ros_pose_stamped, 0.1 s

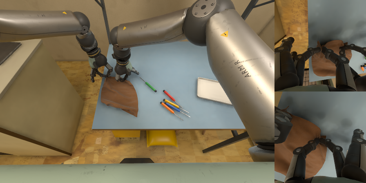R 607 76 19, 12 7 -99, 65 -76 3, 0, tips 0 -11 145, 23 92 138, 0 4 147, -23 92 138. L 618 177 39, -5 -18 -98, 3 -98 18, 0, tips 0 11 143, 23 -77 145, 0 -6 142, -23 -78 145. Base. Camera 127 1 578, 57 -1 -82, -1 -100 0
right_pose: {position: {x: 0.6073, y: 0.0756, z: 0.0192}, orientation: {x: -0.936, y: -0.346, z: -0.067, w: 0.011}}
right_gripper: {position: 0.0000}
right_thumb: {thumb_x: 0.0000, thumb_y: -0.0106, thumb_z: 0.1452}
right_index: {index_x: 0.0230, index_y: 0.0919, index_z: 0.1379}
right_middle: {middle_x: 0.0000, middle_y: 0.0039, middle_z: 0.1470}
right_ring: {ring_x: -0.0230, ring_y: 0.0919, ring_z: 0.1377}
left_pose: {position: {x: 0.6179, y: 0.1772, z: 0.0387}, orientation: {x: 0.995, y: 0.015, z: -0.026, w: 0.092}}
left_gripper: {position: 0.0000}
left_thumb: {thumb_x: 0.0000, thumb_y: 0.0114, thumb_z: 0.1429}
left_index: {index_x: 0.0230, index_y: -0.0772, index_z: 0.1449}
left_middle: {middle_x: 0.0000, middle_y: -0.0056, middle_z: 0.1425}
left_ring: {ring_x: -0.0230, ring_y: -0.0778, ring_z: 0.1452}
base: {forward: 0.0000, left: 0.0000, turn_left: 0.000}

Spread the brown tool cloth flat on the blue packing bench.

right_pose: {position: {x: 0.6082, y: 0.0727, z: 0.0220}, orientation: {x: -0.937, y: -0.342, z: -0.067, w: 0.011}}
right_thumb: {thumb_x: 0.0000, thumb_y: 0.0168, thumb_z: 0.1287}
right_index: {index_x: 0.0230, index_y: 0.0880, index_z: 0.1406}
right_middle: {middle_x: 0.0000, middle_y: -0.0354, middle_z: 0.1171}
right_ring: {ring_x: -0.0230, ring_y: 0.0849, ring_z: 0.1417}
left_pose: {position: {x: 0.6162, y: 0.1758, z: 0.0413}, orientation: {x: 0.996, y: 0.015, z: -0.026, w: 0.086}}
left_thumb: {thumb_x: 0.0000, thumb_y: -0.0104, thumb_z: 0.1312}
left_index: {index_x: 0.0230, index_y: -0.0777, index_z: 0.1449}
left_middle: {middle_x: 0.0000, middle_y: 0.0220, middle_z: 0.1248}
left_ring: {ring_x: -0.0230, ring_y: -0.0780, ring_z: 0.1453}
base: {forward: 0.0000, left: -0.0001, turn_left: 0.000}
